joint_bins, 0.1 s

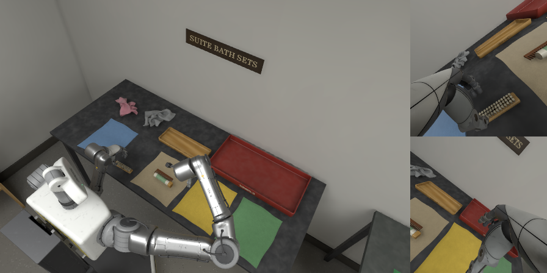R joints 59 87 -23 124 -96 91 -128, 479 -296 329, 0 0 -100, 100 0 0, 104, tips 9 -10 133, 25 112 135, 7 113 135, -11 113 131. L joints 8 -3 -10 145 -9 -113 6, 455 224 66, 4 -2 -100, -100 -1 -4, 52, tips 13 -17 134, 26 -85 135, 7 -85 135, -11 -43 71. Torso joints 671. Base. Camera -98 -641 1433, 56 30 -77, 53 -85 6

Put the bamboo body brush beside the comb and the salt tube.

128 128 128 128 128 128 128 255 128 128 128 128 128 128 128 128 128 128 128 128 125 128 130 128 130 131 126 127 128 128 128 128 128 128 128 128 128 128 128 128 128 128 128 128
